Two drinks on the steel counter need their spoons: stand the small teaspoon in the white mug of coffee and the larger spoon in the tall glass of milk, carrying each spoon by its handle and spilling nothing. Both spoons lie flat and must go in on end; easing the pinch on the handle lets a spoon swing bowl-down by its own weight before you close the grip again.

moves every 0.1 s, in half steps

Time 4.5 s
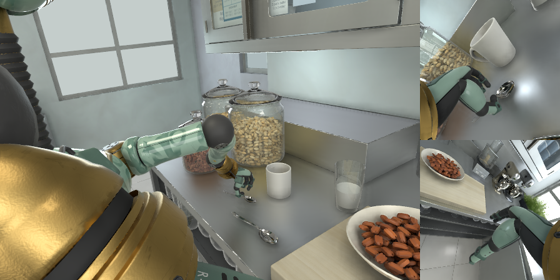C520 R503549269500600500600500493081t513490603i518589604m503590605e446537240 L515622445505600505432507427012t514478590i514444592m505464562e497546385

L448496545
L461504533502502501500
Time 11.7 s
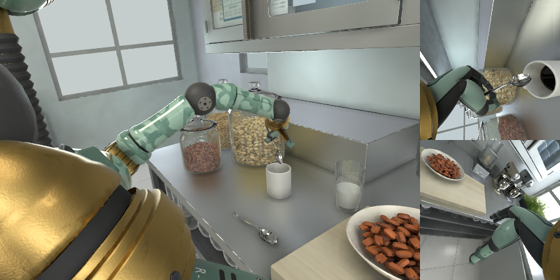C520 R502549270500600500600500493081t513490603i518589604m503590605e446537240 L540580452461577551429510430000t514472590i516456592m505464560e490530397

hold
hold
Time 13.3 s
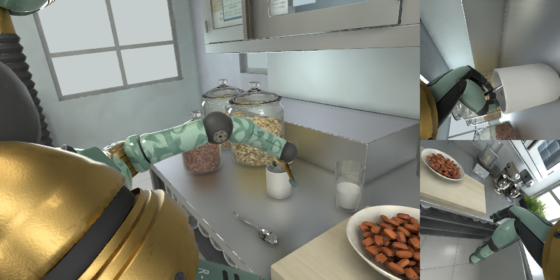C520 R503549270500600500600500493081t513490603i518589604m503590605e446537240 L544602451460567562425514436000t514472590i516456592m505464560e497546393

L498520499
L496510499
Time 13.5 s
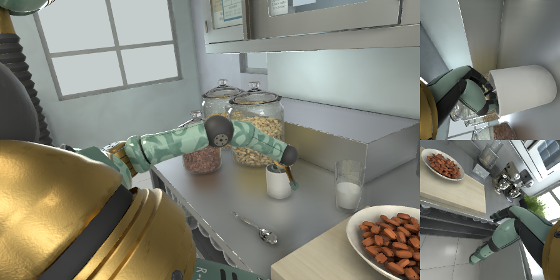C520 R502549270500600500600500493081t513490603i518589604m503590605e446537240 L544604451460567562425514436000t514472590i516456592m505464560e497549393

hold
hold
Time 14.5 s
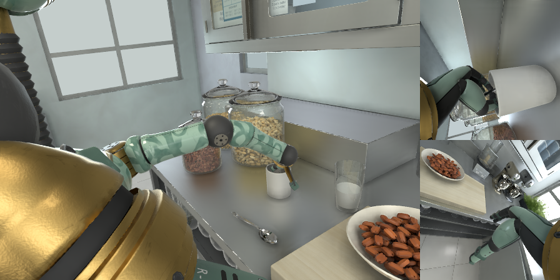C520 R503549270500600500600500493081t513490603i518589604m503590605e446537240 L544604451460567562425514436000t514472590i516456592m505464560e497549393

Lt500501500i500499500
Lt500502500i500498500
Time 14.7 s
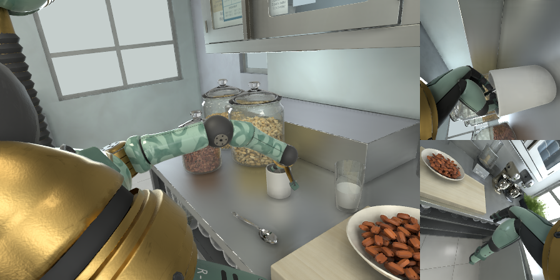C520 R503549270500600500600500493081t513490603i518589604m503590605e446537240 L544604451460567562424514436001t514473591i516455592m505464560e497549393

Lt500504500i500496500
Lt500505500i499495500
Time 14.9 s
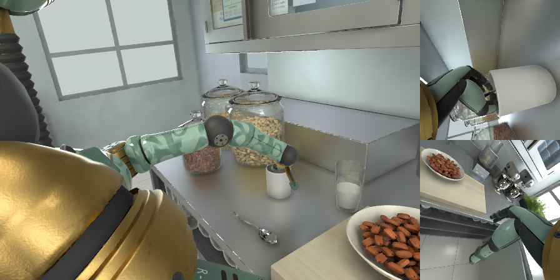C520 R503549270500600500600500493081t513490603i518589604m503590605e446537240 L544604451460567562424514436005t514475590i516453592m505464560e497549393

Lt500502500i499493500m500500501
Lt500499500m500500502
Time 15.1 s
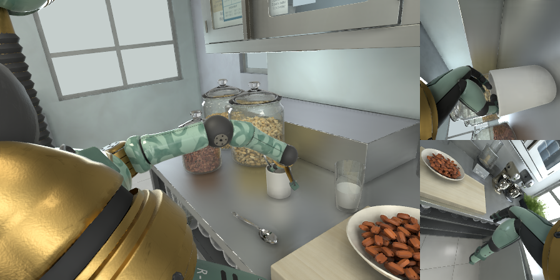C520 R502549270500600500600500493081t513490603i518589604m503590605e446537240 L544604451460567562424514436008t514477591i515449592m505464560e497549393

hold
Lm500500502
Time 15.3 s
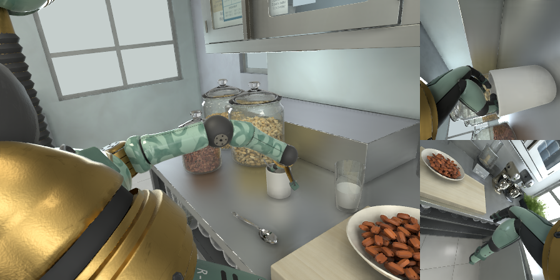C520 R503549270500600500600500493081t513490603i518589604m503590605e446537240 L544604451460567562424514436008t514475591i515447592m505464561e497549393

hold
hold
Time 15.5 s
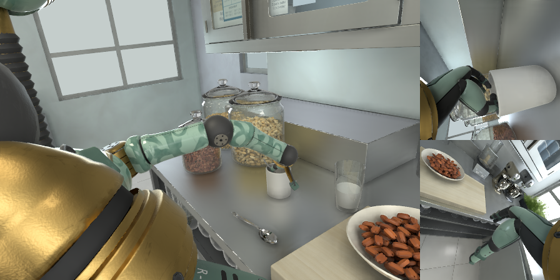C520 R503549270500600500600500493081t513490603i518589604m503590605e446537240 L544604451460567562424514436007t514475590i515447592m505464562e497549393

L499482494
L501462486e499486489
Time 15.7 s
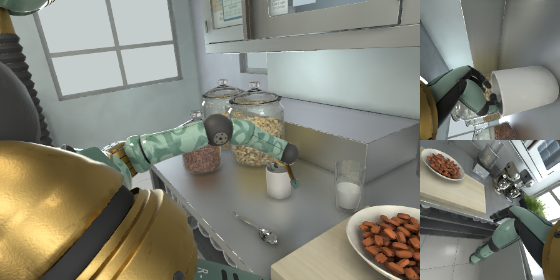C520 R503549270500600500600500493081t513490603i518589604m503590605e446537240 L545601450460567562425514436007t514475590i515446592m505464562e497548393

L500448474498502499500e495468481
L498442465494502498500
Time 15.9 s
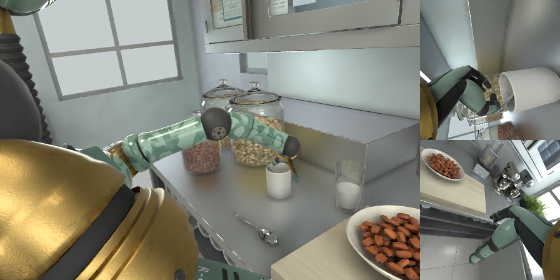C520 R503549270500600500600500493081t513490603i518589604m503590605e446537240 L545597448461568562424514436007t514475590i515446592m505464562e497544390

L495462475
L493488492498500499500e496494517
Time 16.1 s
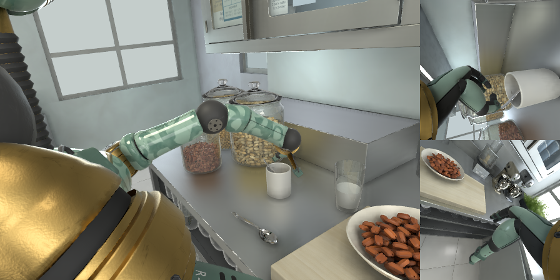C520 R502549269500600500600500493081t513490603i518589604m503590605e446537240 L545592444461569561424513436007t514475590i515446592m505464562e495539389

Le496502530
L493500499497502497500t500503500i500497500
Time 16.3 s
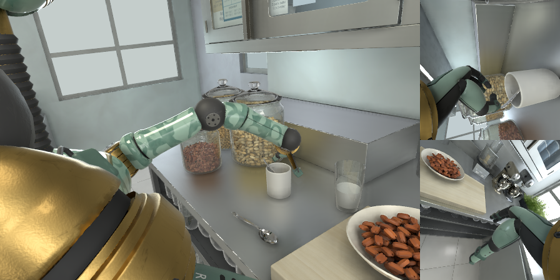C520 R502549269500600500600500493081t513490603i518589604m503590605e446538240 L545592444462570561424514437008t514475590i515446592m505464562e494538393

L478498482485504490500e481460511
L462498464476508486500
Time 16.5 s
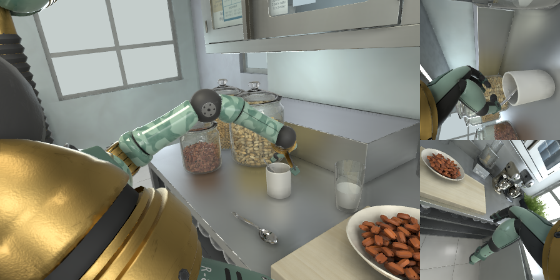C520 R503549270500600500600500493081t513490603i518589604m503590605e446537240 L543592441466576556423512437011t514477590i515444592m505464562e492534393

L448504453473510483500
L441512449471508482500
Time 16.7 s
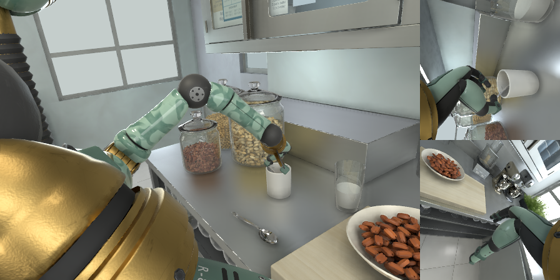C520 R502549270500600500600500493081t513490603i518589604m503590605e446537240 L537593436474583549421511439012t514478590i515444592m505464562e487525393

L438524450470508483500
L439534451470508483500
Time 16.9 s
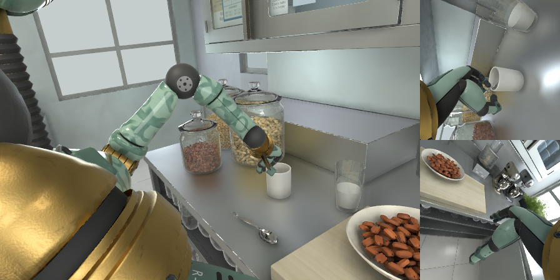C520 R502549269500600500600500493081t513490603i518589604m503590605e446537240 L531596429482590540420510441012t514478590i515444592m505464562e483519392

L438542455471508485500
L436550458470508486500e479486526
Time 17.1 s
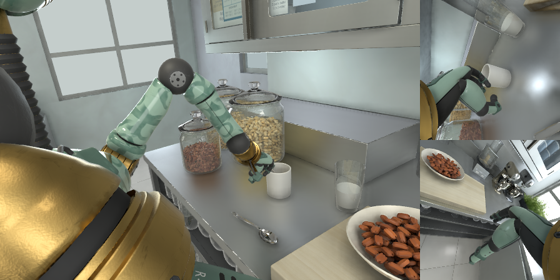C520 R502549269500600500600500493081t513490603i518589604m503590605e446537240 L524601424488594531418509443012t514478590i515444592m505464562e480516390

L436556461469508485500e478500578
L444558465470508483500e483520604
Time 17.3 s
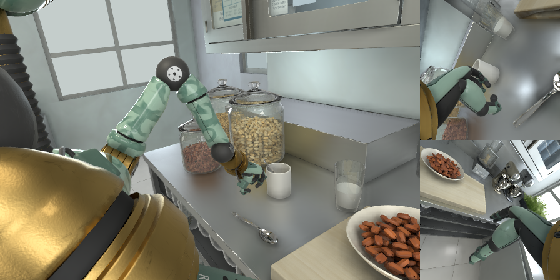C520 R503549269500600501600500493081t513490603i518589604m503590605e446537240 L518607419495598520417507445012t514478590i515444592m505464562e477516399

L454560471470508483500
L465558477473508483500
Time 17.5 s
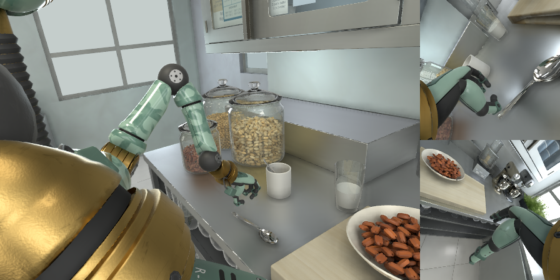C520 R502549270500600500600500493081t513490603i518589604m503590605e446537240 L514614416502600509416507446012t514478590i515444592m505464562e475520411

L477552484483506489500
L488542490493502497500
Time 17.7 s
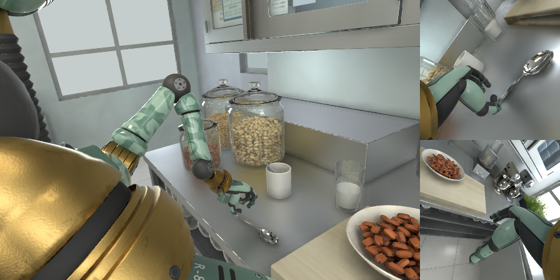C520 R502549270500600500600500493081t513490603i518589604m503590605e446537240 L512619414505600504415507447012t514478590i515444592m505464562e475527419

L494526495
L495514496
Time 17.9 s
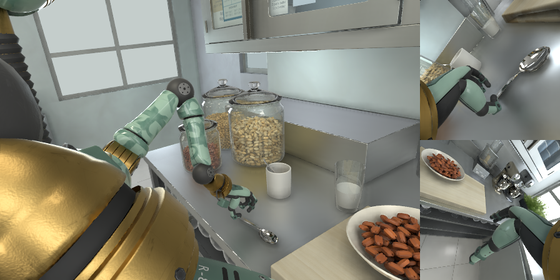C520 R503549270500600500600500493081t513490603i518589604m503590605e446537240 L512621414505600503415506447012t514478590i515444592m505464562e477530420

hold
hold
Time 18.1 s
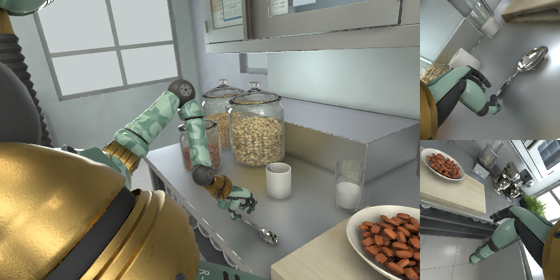C520 R503549270500600500600500493081t513490603i518589604m503590605e446537240 L512622413505600503415506447012t514478590i515444592m505464562e477530420

L496500502
hold
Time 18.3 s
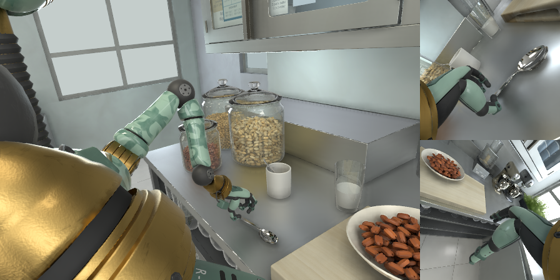C520 R502549270500600500600500493081t513490603i518589604m503590605e446537240 L511622413505600503415506447012t514478590i515444592m505464562e477530420

hold
hold
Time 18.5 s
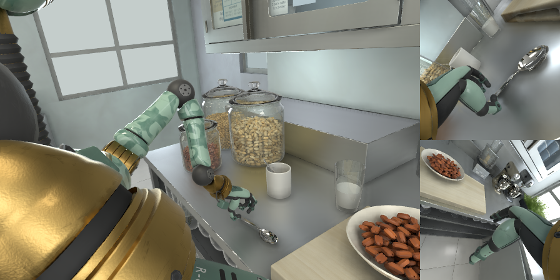C520 R502549270500600500600500493081t513490603i518589604m503590605e446537240 L511622413505600503415506447012t514478590i515444592m505464562e477530420

hold
hold
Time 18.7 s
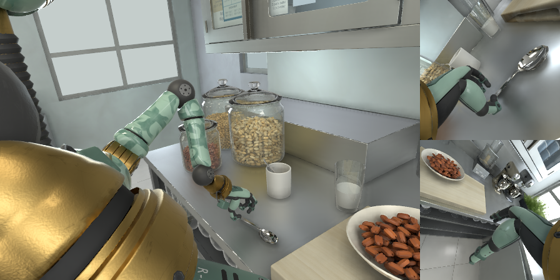C520 R503549270500600500600500493081t513490603i518589604m503590605e446537240 L512622413505600503415506447012t514478590i515444592m505464562e477530420

L499500502
hold
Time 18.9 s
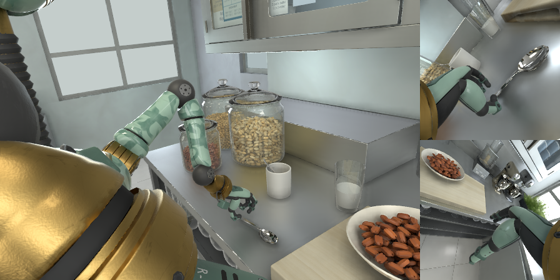C520 R503549270500600500600500493081t513490603i518589604m503590605e446537240 L512622413505600503415506447012t514478590i515444592m505464562e477530420

hold
L500516503
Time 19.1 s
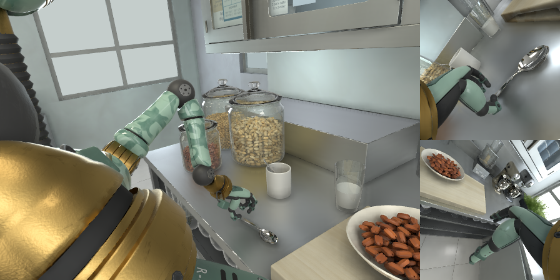C520 R502549270500600500600500493081t513490603i518589604m503590605e446537240 L512622413505600503415506447012t514478590i515444592m505464562e477530420

L503530505
L501528506
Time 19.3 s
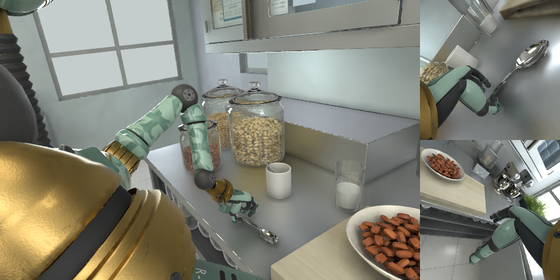C520 R502549270500600500600500493081t513490603i518589604m503590605e446537240 L512626414505600503415506447012t514478590i515444592m505464562e479534421

L497518503
L497510500
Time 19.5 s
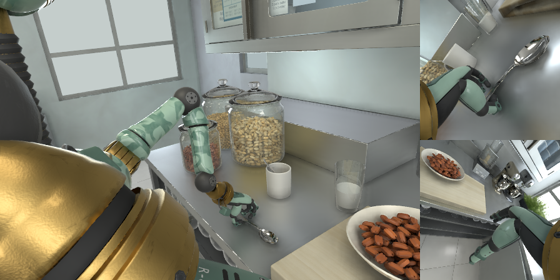C520 R503549270500600500600500493081t513490603i518589604m503590605e446537240 L512628414505600503415506447012t514478590i515444592m505464562e480536421

hold
hold
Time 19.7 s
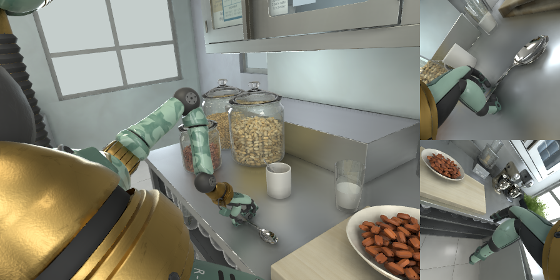C520 R502549270500600500600500493081t513490603i518589604m503590605e446537240 L512628414505600503415506447011t514477590i515444592m505464562e480536421

L499502502t500497501i500504500
Lt500496501i500505500
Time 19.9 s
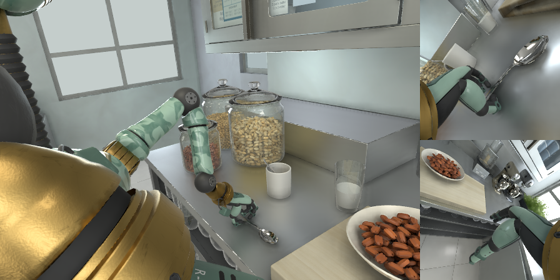C520 R502549270500600500600500493081t513490603i518589604m503590605e446537240 L512628414505600503415506447009t514476590i515445592m505464562e480536421

Li500505500
Li501505500
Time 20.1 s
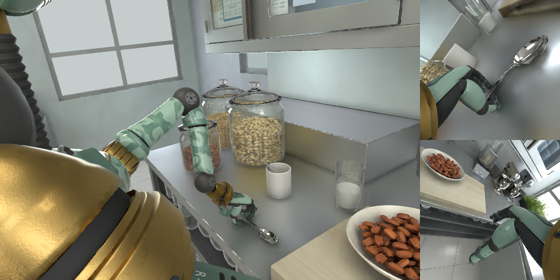C520 R502549269500600500600500493081t513490603i518589604m503590605e446537240 L512628414505600503415506447005t514474590i515448592m505464562e480536421

Lt501498500i501505500
Li501505500
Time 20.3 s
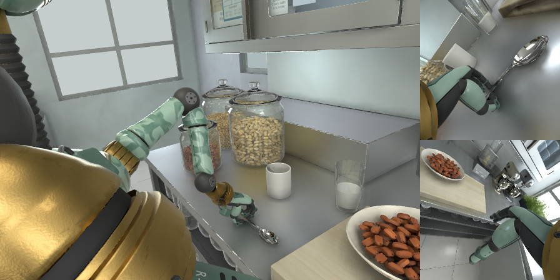C520 R502549270500600500600500493081t513490603i518589604m503590605e446537240 L512628414505600503415506447003t514473590i516451592m505464562e480536421

Lt500498500i500505500
Lt500502500i500501499
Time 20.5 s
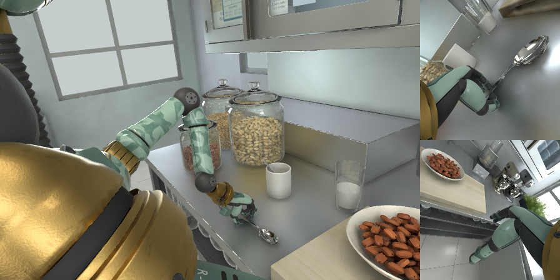C520 R503549270500600500600500493081t513490603i518589604m503590605e446537240 L513628414505600503415506447002t514473590i516453592m505464562e480536421

Lt500501500m500500498
hold
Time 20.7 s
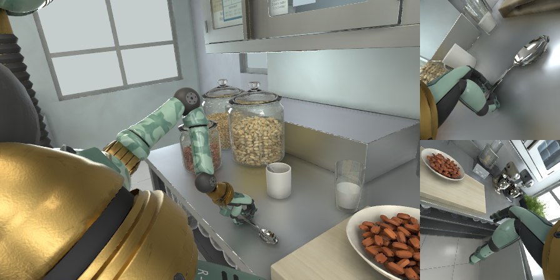C520 R503549270500600500600500493081t513490603i518589604m503590605e446537240 L513628414505600503415506447003t514473590i516453591m505464561e480536421

Lt500499500i500502500m500500497
hold
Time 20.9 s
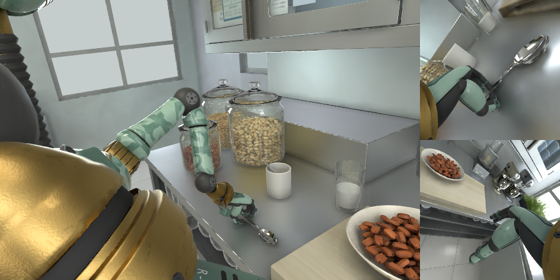C520 R502549270500600500600500493081t513490603i518589604m503590605e446537240 L513628414505600503415506447002t514473590i516453591m505463560e480536421

hold
L497494500m500500499
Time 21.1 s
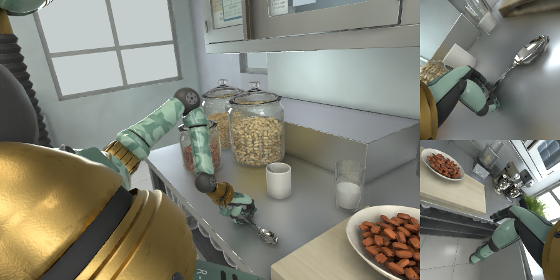C520 R502549270500600500600500493081t513490603i518589604m503590605e446537240 L512628414505600503415506447002t514473590i515453592m505464559e480536421

L497486500502500501500
L500472497509500505500
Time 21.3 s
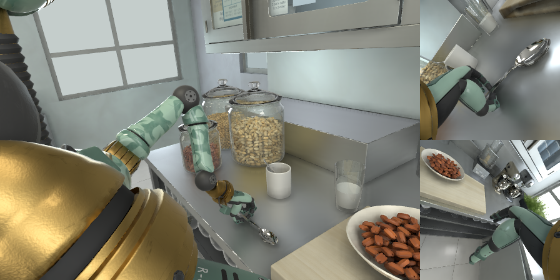C520 R503549270500600500600500493081t513490603i518589604m503590605e446537240 L512626414504600505415506447002t514473590i515453592m505463559e479535421

L502460494518500509500
L506448487523500513500
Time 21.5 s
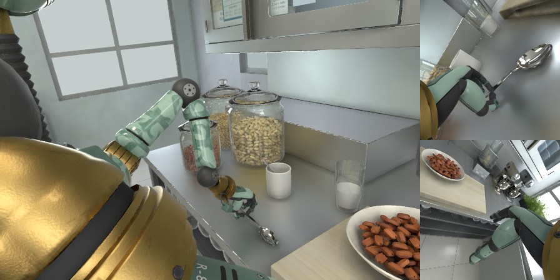C520 R502549270500600500600500493081t513490603i518589604m503590605e446537240 L513621414500599512415507448002t514473590i515453592m505463559e481530415

L509442479523500513500e504444418
L513440474523500513500e497448415
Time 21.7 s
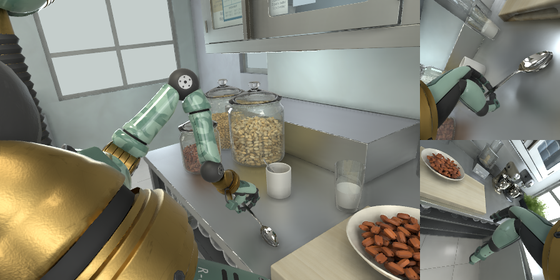C520 R503549270500600500600500493081t513490603i518589604m503590605e446537240 L514614411495598521415507449002t514473590i515453592m505463559e481523406

L514444473521500515500
L515450471520500514500
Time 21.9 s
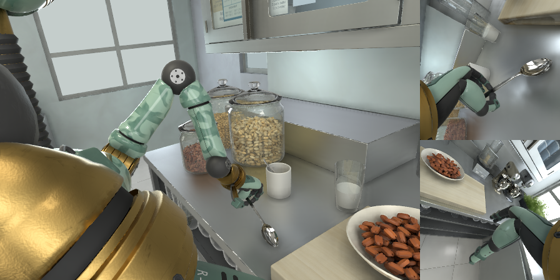C520 R503549269500600500600500493081t513490603i518589604m503590605e446537240 L516608408489595529414506449002t514473590i515453592m505463559e480518396

L520456469521500512500
L520464469523498513500
